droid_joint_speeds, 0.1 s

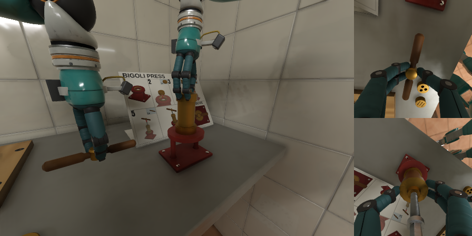R joints 112 40 -71 80 97 -95 -92, 530 -29 198, -1 1 -100, -93 37 2, 50, tips 0 -34 145, 12 33 147, -12 34 146. L joints 101 67 -80 125 -90 80 -57, 402 157 99, 1 0 -100, -72 -69 0, 14, tips 0 15 145, 12 -14 147, -12 -18 146. Torso joints 429. Base. Head 0 17. Camera 196 0 229, 96 0 -30, 0 -100 0

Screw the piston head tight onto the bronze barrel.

[0.11, 0.05, -0.20, -0.02, 0.20, 0.15, 2.02, 0.72, 0.000, 0.000, 0.000, 0.000, 0.000, 0.000, 0.000, 0.000, 0.000, -0.01, 0.00, 0.00, 0.00, 0.00, -0.01, -0.01, 1.00, 0.000, 0.000, 0.000, 0.000, 0.000, 0.000, 0.000, 0.000, 0.000, 0.002, 0.000, 0.000, 0.00, 0.00, 0.00]
